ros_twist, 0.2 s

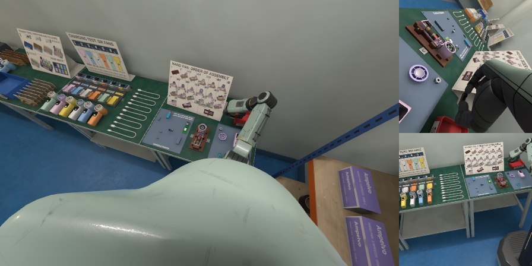R 681 3 911, 27 2 -96, -2 100 2, 12, tips 23 33 130, 24 75 131, 8 54 76, -13 52 68. Base. Head 19 60. Camera 93 21 1649, 47 16 -87, 32 -95 0

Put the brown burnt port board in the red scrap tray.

twist: {linear: {x: 0.159, y: -0.170, z: 0.000}, angular: {x: 0.00, y: -0.13, z: -0.03}}
gripper: {position: 0.000}
thumb: {thumb_x: 0.000, thumb_y: 0.000, thumb_z: 0.000}
index: {index_x: 0.000, index_y: 0.000, index_z: 0.000}
middle: {middle_x: 0.000, middle_y: 0.000, middle_z: 0.000}
ring: {ring_x: 0.000, ring_y: 0.000, ring_z: 0.000}
cmd_vel: {linear: {x: 0.000, y: 0.000}, angular: {z: 0.00}}
head: {pan: 0.00, tilt: 0.00}
